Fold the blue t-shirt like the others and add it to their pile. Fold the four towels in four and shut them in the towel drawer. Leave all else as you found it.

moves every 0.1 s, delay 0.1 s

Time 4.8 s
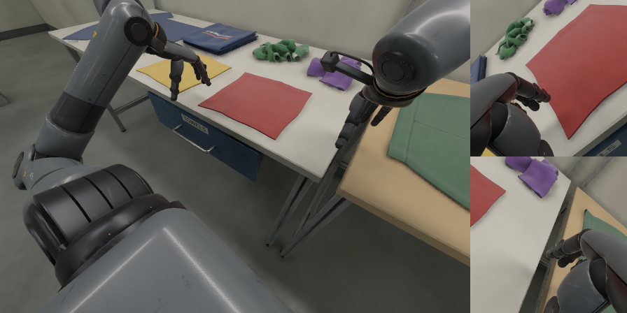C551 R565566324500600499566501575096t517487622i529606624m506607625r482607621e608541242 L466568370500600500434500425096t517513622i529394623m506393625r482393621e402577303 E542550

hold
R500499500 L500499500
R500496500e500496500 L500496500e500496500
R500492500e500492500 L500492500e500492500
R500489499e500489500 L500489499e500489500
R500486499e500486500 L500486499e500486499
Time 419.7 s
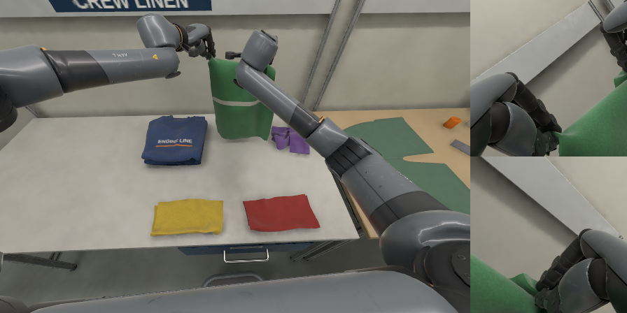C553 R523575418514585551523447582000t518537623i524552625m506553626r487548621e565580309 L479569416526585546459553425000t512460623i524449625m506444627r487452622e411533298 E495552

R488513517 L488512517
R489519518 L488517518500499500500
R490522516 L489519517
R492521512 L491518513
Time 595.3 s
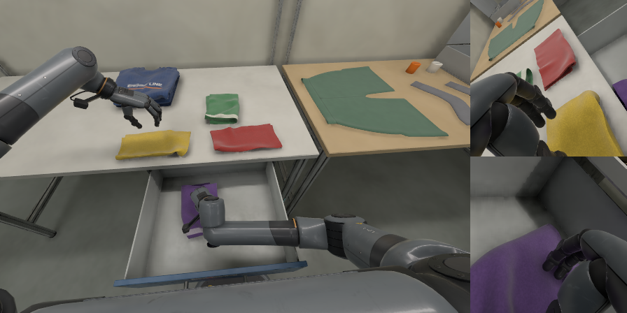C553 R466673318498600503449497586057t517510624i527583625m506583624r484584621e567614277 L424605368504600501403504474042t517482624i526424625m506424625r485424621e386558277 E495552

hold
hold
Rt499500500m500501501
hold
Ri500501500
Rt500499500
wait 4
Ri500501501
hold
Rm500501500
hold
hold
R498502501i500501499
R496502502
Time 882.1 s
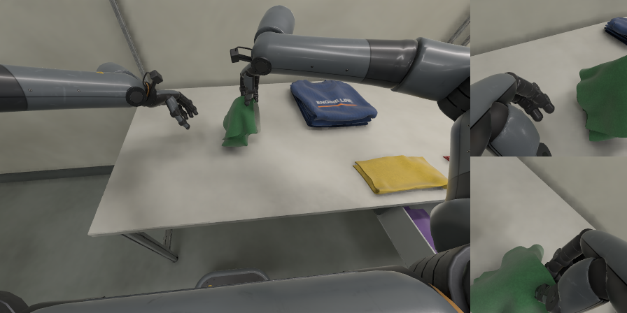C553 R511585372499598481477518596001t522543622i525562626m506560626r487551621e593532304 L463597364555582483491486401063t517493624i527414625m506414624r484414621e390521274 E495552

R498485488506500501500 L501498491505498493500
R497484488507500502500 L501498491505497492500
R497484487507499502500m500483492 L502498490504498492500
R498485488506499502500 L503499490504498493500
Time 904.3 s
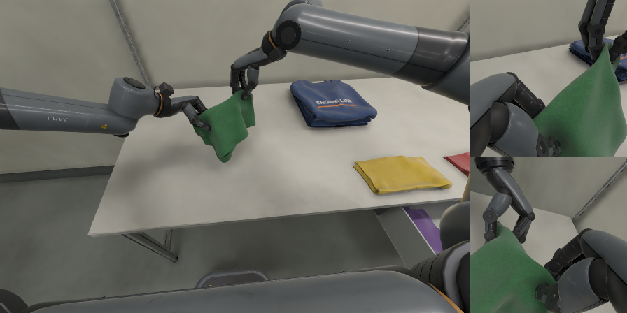C553 R507576364496600494417500556000t522544621i525562626m506559626r487550621e600533299 L480593353563577487484496401005t515467623i524447626m506445627r487451621e392516275 E495552

R498503496500511501500e502496497 L495497497503492504500
R498503496500511501500e502496497 L495497497503492504500
R498503496500510500500e501496498 L494497497502495504500
R497503496500511500500 L494497497501498505500e504489495
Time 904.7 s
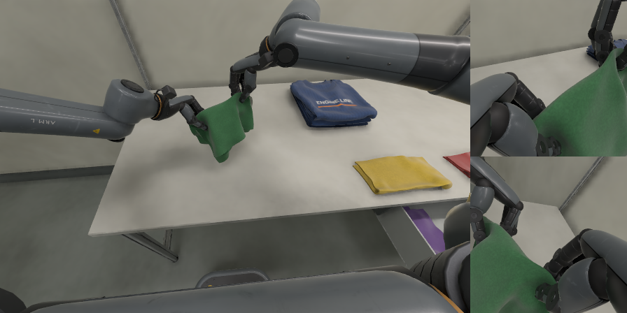C553 R506577362494600495428499569001t522544621i525562626m506559626r487550621e601531298 L477592352559581497495499400005t515467623i524447626m506444627r487451621e393511271 E495552

R497503496500511500500 L495497498501500505500
R498503496500511500500 L495497498500500505500
R498503496499511500500 L495496499500500506500
R499503496499511501500 L496496499501500506500
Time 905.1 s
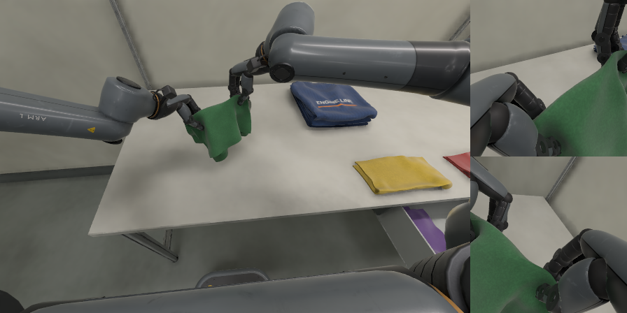C553 R505578361494600496441500581001t521544621i525562626m506560627r487550621e601531298 L475591351552585497496499400005t515467623i524447626m506444627r487451621e396505270 E495552

R499503496500511501500 L497496500501500506500e507489497
R500503497500511500500 L497497500500500506500e506492498
R500503498500511500500m500482491 L498497499500500506500
R500503498500511500500 L498496500501500506500
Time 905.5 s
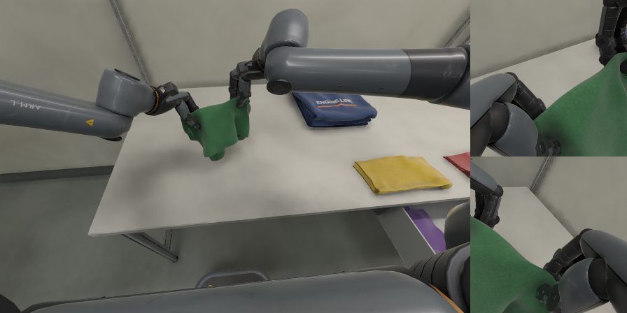C553 R504580359492600496455500590001t520544621i525562626m506560627r487550621e601532298 L473590351544590498496499400005t515467623i524447626m506444627r487451621e400500269 E495552

R500504497500510500500 L499495501501500507500
R501504497500509500500 L499496501500500508500
R502504498500508500500 L500495501500500509500
R502505498500507500500 L500493502501500511500
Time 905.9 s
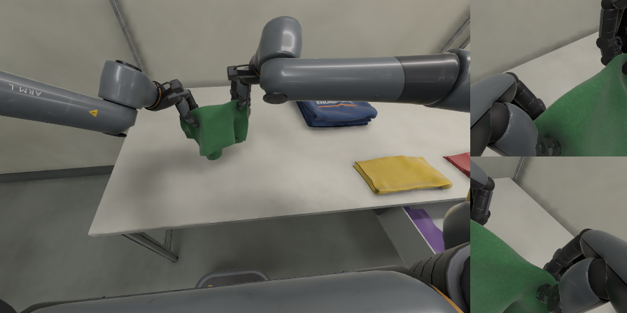C553 R504581358492600498469500595001t520544621i525562626m506560627r487550621e600532299 L472588352534594498496499400005t514467623i524447626m506444627r487451621e405495269 E495552

R502506497500506500500 L500493502501500511500e516487500
R502505497 L501494502501500511500e515490501
R501505497499501500500 L501495502501500510500e515491502
R501504498 L501495502501500509500e514492502
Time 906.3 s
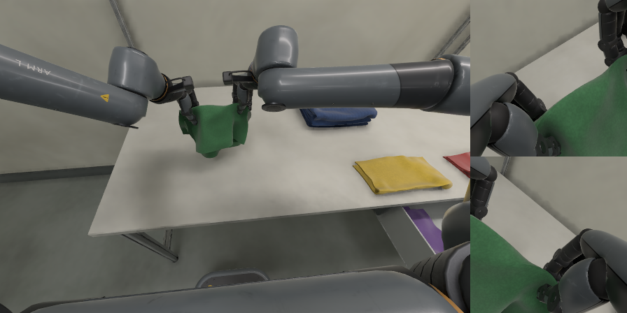C553 R505583357492600498476500597001t520544621i525562626m506561627r487550621e600533299 L471586353518598499495500400005t514467623i524447626m506444627r487451621e412490269 E495552

R501503499 L501496502500500508500e509496502
R501502499 L500497501500499505500e504499501
L500498500
L500498500501500501500
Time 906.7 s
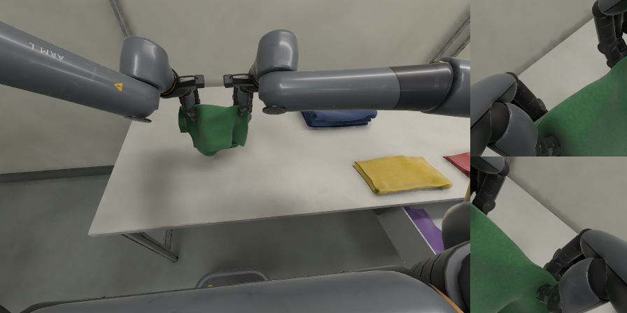C553 R505585357491600497476500597001t520544621i525562626m506561627r487550621e600533299 L471585353509600499496499400005t514467623i524447626m506444627r487451621e415489270 E495552

hold
hold
R500500500
hold
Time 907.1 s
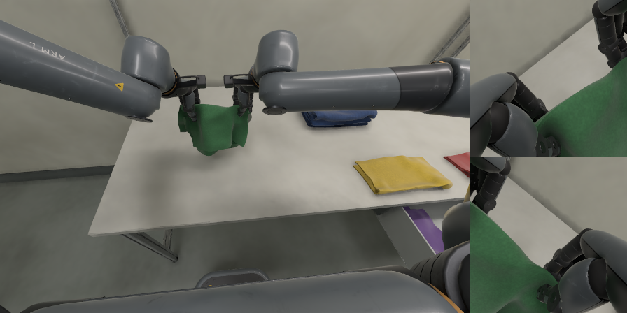C553 R505585357491600497476500597001t520544621i525562626m506561627r487550621e600533299 L471585353508600500496500400005t514467623i524447626m506444627r487451621e415488270 E495552

hold
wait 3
B494500500
B484500500
B472500500
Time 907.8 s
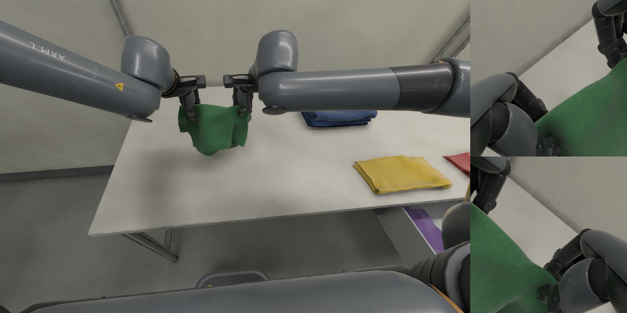C553 R505585356492600497476501597001t520544621i525562626m506561627r487550621e600533297 L471585353508600499496500400005t514467623i524447626m506444627r487451621e415488267 E495552

B461500501
B452500501
B444500501
B440500501
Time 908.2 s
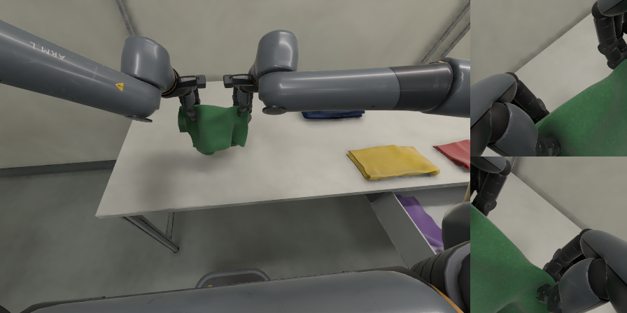C553 R505585357492600497476500597001t520544621i525562626m506561627r487550621e600533296 L471585353508600500496500400005t514467623i524447626m506444627r487451621e415488267 E495552

B436500501
B435500500
B435500500
B439500501
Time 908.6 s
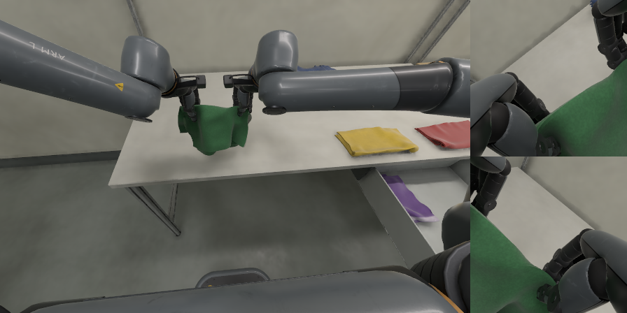C553 R505585357492600497476500597001t520544621i525562626m506561627r487550621e600533296 L471585353508600500496500400005t514467623i524447626m506444627r487451621e415488266 E495552

B445500501
B452500501
B460500500
B471500500
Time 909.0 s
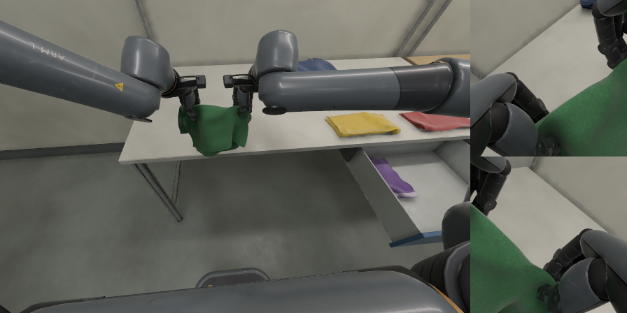C553 R505584357492600498476500597001t520544621i525562626m506561627r487550621e600534298 L471585354508600500496500400005t514467623i524447626m506444627r487451621e415489269 E495552

B482500500
hold
hold
B500500500
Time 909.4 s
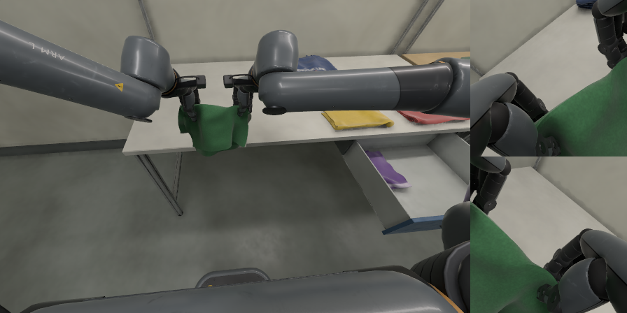C553 R505584357491600498476500597001t520544621i525562626m506561627r487550621e600534300 L471585354508600500496500400005t514467623i524447626m506444627r487451621e415489271 E495552

hold
hold
hold
L500500500
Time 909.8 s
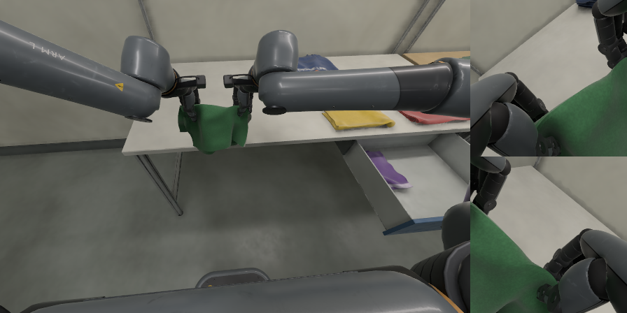C553 R505585357491600498476500597001t520544621i525562626m506561627r487550621e600534300 L471585354508600500496500400005t514467623i524447626m506444627r487451621e415489270 E495552

hold
hold
hold
hold
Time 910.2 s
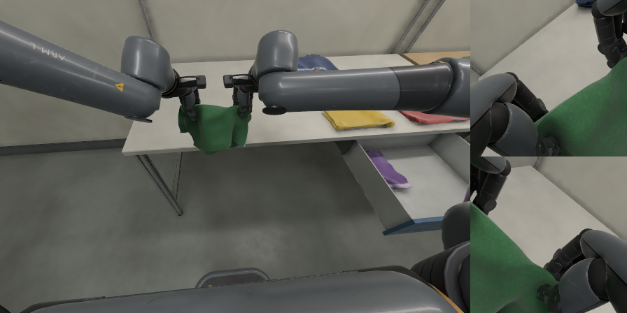C553 R505585357492600497476500597001t520544621i525562626m506561627r487550621e600533299 L471585353508600500496500400005t514467623i524447626m506444627r487451621e415489270 E495552

hold
hold
R500500500
hold
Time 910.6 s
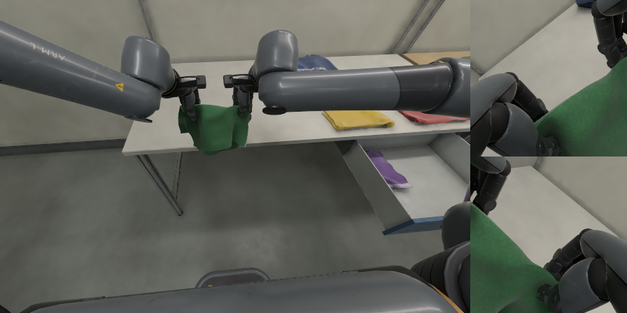C553 R505585357492600497476500597001t520544621i525562626m506561627r487550621e600533299 L471585353508600500496500400005t514467623i524447626m506444627r487451621e415489270 E495552

hold
hold
hold
hold
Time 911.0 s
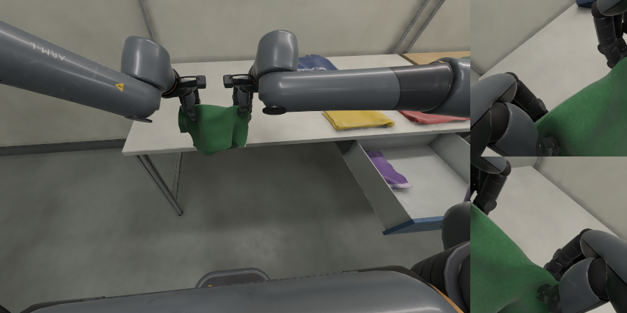C553 R505585357492600498476500597001t520544621i525562626m506561627r487550621e600533299 L471585353508600500496500400005t514467623i524447626m506444627r487451621e415489270 E495552

hold
hold
hold
hold
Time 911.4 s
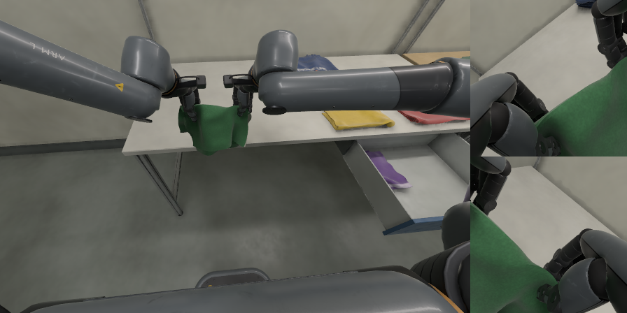C553 R505585357492600497476500597001t520544621i525562626m506561627r487550621e600533299 L471585353508600500496500400005t514467623i524447626m506444627r487451621e415489270 E495552

hold
R500503500499500500500 L500503500499500500500
R500507500498500500500 L500507500498500500500e495507505
R500512501497500500500 L500511501497500499500e491512509
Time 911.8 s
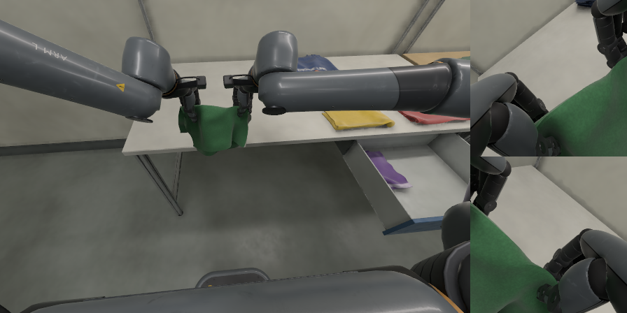C553 R505586357491600496476502597001t520544621i525562626m506561627r487550621e600534300 L472586353508600498496499400005t514467623i524447626m506444627r487451621e414490271 E495552

R500515502496500500500 L499514501496500499500e490514511
R500517501496500500500 L499517501496500499500e491516512
R500519501495500500500t503533480 L499519501495500499500e491517513
R500519501495500500500 L500519502495500499500e492517513
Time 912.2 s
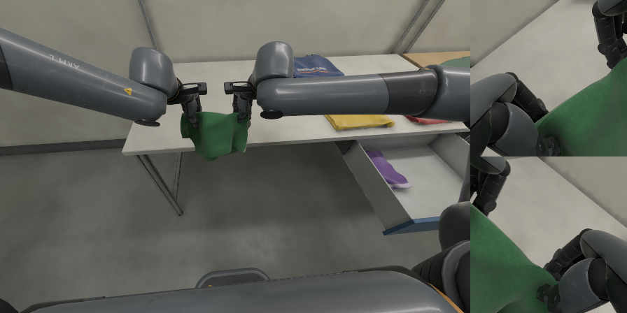C553 R505593357491599490476508597001t519544621i525561626m506560627r487550621e599537301 L472594354510599491496492400005t514467623i524447626m506444627r487452621e410496276 E495552

R500520502495501500500 L500519502495500499500e493518513
R500520502495501500500 L499519502495500499500e493519511
R499519502495500500500 L499519502495500499500e493519511
R499519502494500499500 L499519502494500499500e496518512
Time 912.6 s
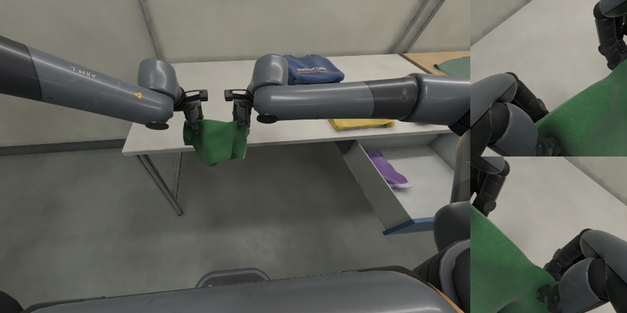C553 R505602358491598482477516596001t519543622i525561626m506560627r487550621e597540303 L472602354511598483496484401005t514467623i524447626m506445627r487452621e408505282 E495552

R500520503493500499500 L499519503494500499500
R500520504493500499500 L499520504493500499500
R500520504492500499500 L500520505492500499500
R500521506492500499500 L499520506492500499500
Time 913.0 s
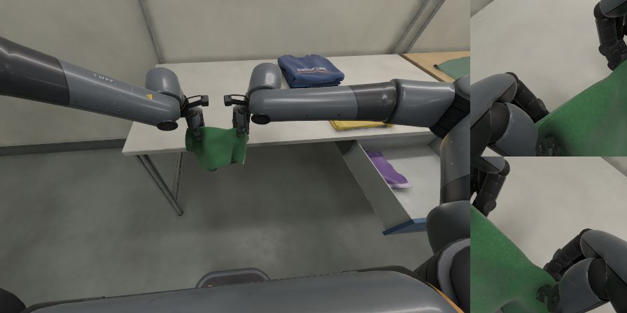C553 R505611359493595471477527593001t519543622i525561626m506560627r487550621e593543306 L471611355513595473495473404005t514468624i524448626m506445627r487452621e410511288 E495552

R499521507492500500500 L499520507493499499500
R499519507492500500500 L498518508493499499500
R499516508492500499500 L498516508492500500500
R500513510493500499500t504534480 L498514510492500500500t509456477
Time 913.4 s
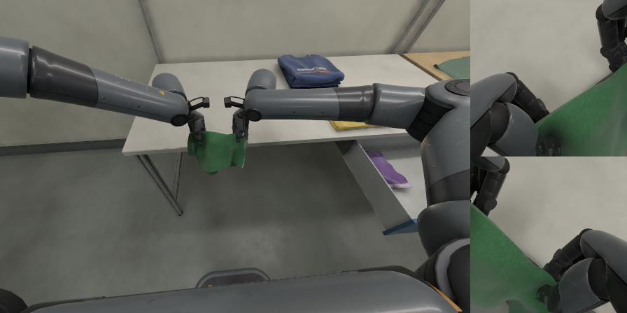C553 R504619361493591459477538589001t519543622i525561626m506560627r487550621e588548309 L471619358514591462495462408005t514468624i524448625m506445627r487452620e413518294 E495552

R500512512493500499500 L498512512492500499500
R499510516492500499500 L498509516492500499500
R498509519492500499500 L497508519493500499500
R499508520493500499500 L497507521493500500500
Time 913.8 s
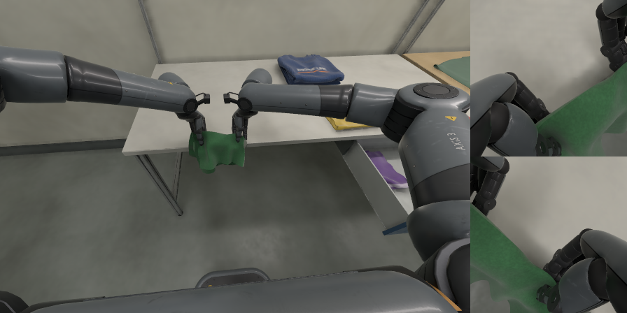C553 R504624368494586449477549584001t519543622i525560625m506560627r487550621e579551313 L471624365515586451494451413005t514468624i524448625m506445626r487453620e416528299 E495552

R499507520493500499500 L497506521493500500500i498528485e519522513
R499505519495500499500 L498504519495500500500
R499504519498500499500 L498503519498500500500
R499503517499500499500 L498502517499500500500
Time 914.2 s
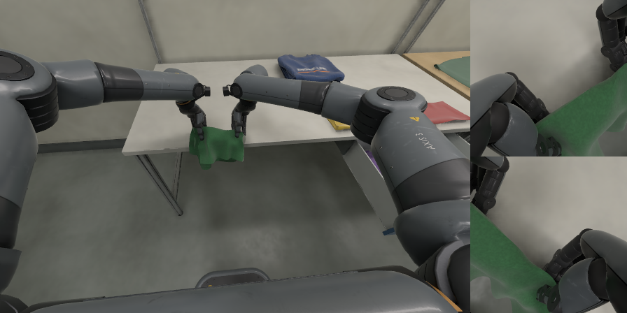C553 R503626376495581442478556580001t519543622i525560625m506560627r487550621e568555316 L470626373516581444494444417005t514468624i524448625m506446626r487453620e424537304 E495552

R499502515499500499500 L497501515499500500500
R499502512 L498500513
R500501509499500500500 L499501510499500500500
L499500505
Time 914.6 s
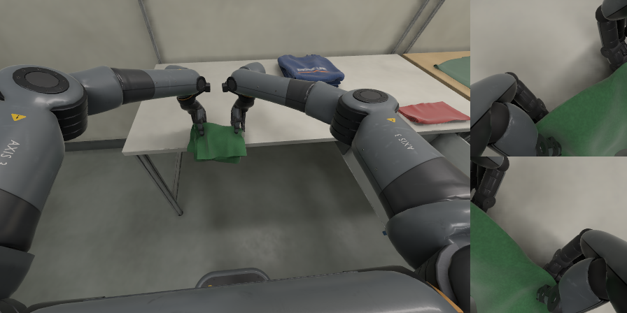C553 R502626382495580440478557579001t519543622i525560625m506560627r487550621e560556317 L469627379516580443494443418005t514468624i524448625m506446626r487453620e430543306 E495552

R500500501
hold
hold
R501500500
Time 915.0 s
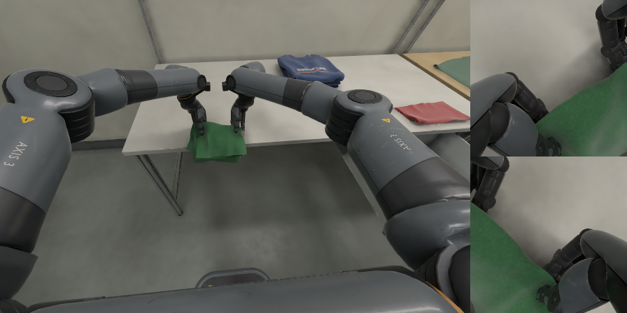C553 R502626382495580440478557579001t519543622i525560625m506560627r487550621e559557317 L469627379516580443494443418005t514468624i524448625m506446626r487453620e430543306 E495552

hold
hold
hold
hold
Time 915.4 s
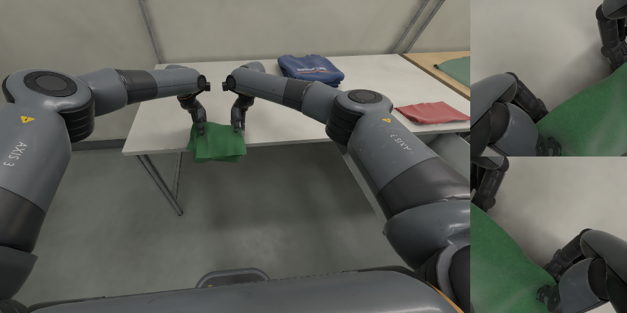C553 R502626382495580440478557579001t519543622i525560625m506560627r487550621e559557317 L469627379516580443494443418005t514468624i524448625m506446626r487453620e430543306 E495552

hold
hold
hold
Lt508457479i498528486r500504498
Lt506468487i499516493m500508495r500496500
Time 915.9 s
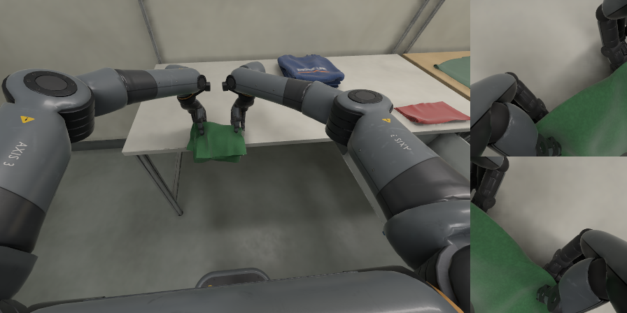C553 R502626382495580441478557579001t519543622i525560625m506560627r487550621e559557317 L469627379516580443494443418005t514468624i524448625m506446626r487453620e430543306 E495552

Lt503494498i501494500m500490499r499485501
Lt503513500i502478500m500476500r498474502
Lt503517500i502476499m500480499r498479500
Lt502519500i502478497m500485498
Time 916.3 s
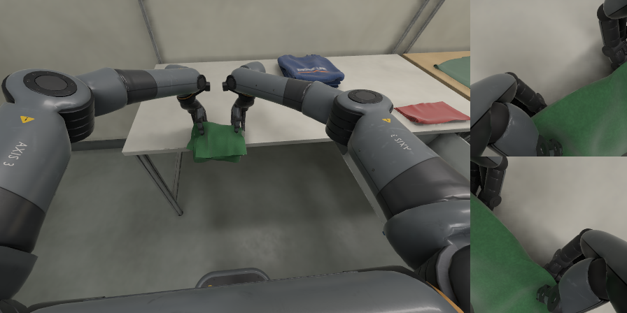C553 R502627382495580440478557579001t519543622i525560625m506560627r487550621e559557317 L469627379516580443494443418032t517477624i526430626m506426626r485430622e430543306 E495552

Lt500508500i501491499m500496499r499492499
Lt500501500i500499500r500495500
Li500503501m500501500r500497500
Lm500501500
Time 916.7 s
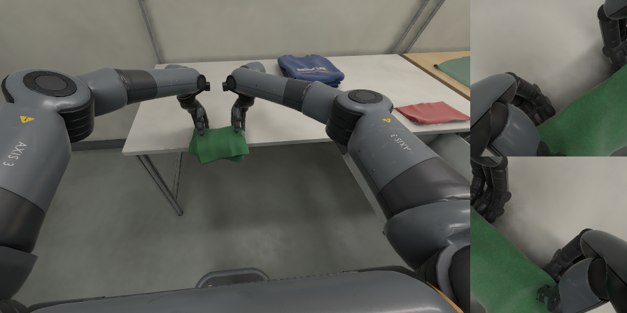C553 R502627382495580440478557579001t519543622i525560625m506560627r487550621e559557317 L469627379516580443494443418046t517484624i526422625m506422625r485423621e430543306 E495552

hold
hold
hold
hold
